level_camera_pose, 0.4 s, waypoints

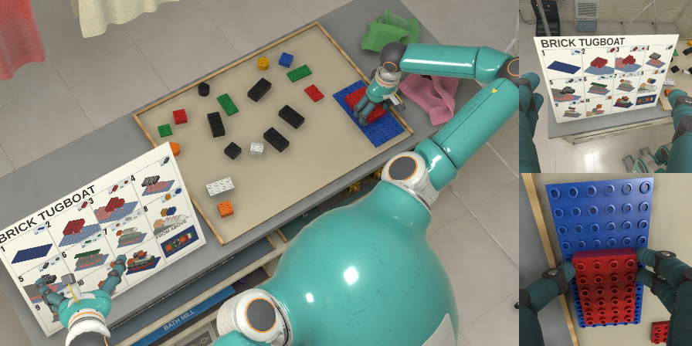R 387 1683 1117, -3 100 -1, -84 -3 -55, 59, tips 0 -38 144, 12 38 146, -12 38 147. L -255 1342 517, -22 58 78, 93 -11 35, 126, tips 0 75 145, 12 -74 147, -12 -74 147. Base. Camera 1720, 4 87 48, 100 -5 0
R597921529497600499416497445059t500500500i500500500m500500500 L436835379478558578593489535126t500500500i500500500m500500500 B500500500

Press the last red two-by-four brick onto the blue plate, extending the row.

R597920529497600499416497445068t500495500i500504499m500504499 L436835379477558578593489535126
